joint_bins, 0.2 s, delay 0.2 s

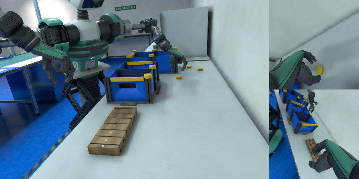R joints 109 87 -89 96 123 -81 -57, 446 -386 1008, -1 -1 -100, 38 92 -1, 21, tips 15 28 125, 24 64 126, 7 65 125, -10 40 66, -21 39 60. L joints 93 74 -96 122 46 -83 98, 485 326 866, 0 -2 -100, -73 -69 1, 46, tips 15 -16 125, 24 -77 125, 6 -77 125, -9 -40 66, -21 -39 60. Torso joints 218. Base. Camera 1079 -660 1184, -66 66 -35, 73 68 -10

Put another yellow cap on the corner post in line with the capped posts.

128 128 128 128 128 128 128 58 128 128 128 128 128 128 128 128 128 128 128 128 128 128 128 128 128 128 128 128 128 128 123 128 128 128 128 128 128 128 128 128 128 128 128 128 128 128 128 128 128 128
